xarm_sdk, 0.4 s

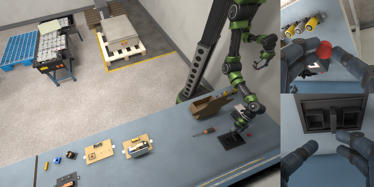R 498 -644 154, 21 -8 -97, 43 90 2, 24, tips 0 -21 145, 12 20 147, -12 20 147. L 371 -44 258, 1 -37 -93, 82 53 -20, 15, tips 0 14 145, 12 -18 147, -12 -18 147. Base. Camera 304 -1338 1196, -45 37 -82, 72 69 -7
right.set_servo_cartesian([498.1, -643.7, 154.0, 178.9, 12.9, 154.3])
right.set_gripper_position(162)
right.move_thumb(0.0, -21.3, 145.2)
right.move_index(11.5, 19.9, 146.8)
right.move_middle(-11.5, 19.9, 146.8)
left.set_servo_cartesian([371.0, -44.5, 257.5, -167.8, 17.7, 126.8])
left.set_gripper_position(100)
left.move_thumb(0.0, 14.1, 145.3)
left.move_index(11.5, -17.7, 146.7)
left.move_middle(-11.5, -17.9, 146.9)
base.move(0.0, 0.0, 0.0)

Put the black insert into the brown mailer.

right.set_servo_cartesian([511.6, -631.2, 118.5, 180.0, 15.0, 152.4])
right.set_gripper_position(164)
right.move_thumb(0.0, -21.5, 145.3)
right.move_index(11.5, 20.6, 146.9)
right.move_middle(-11.5, 20.6, 146.9)
left.set_servo_cartesian([370.9, -44.3, 257.6, -167.8, 17.8, 126.8])
left.set_gripper_position(1)
left.move_thumb(0.0, 5.8, 142.3)
left.move_index(11.5, -8.7, 144.0)
left.move_middle(-11.5, -11.2, 144.9)
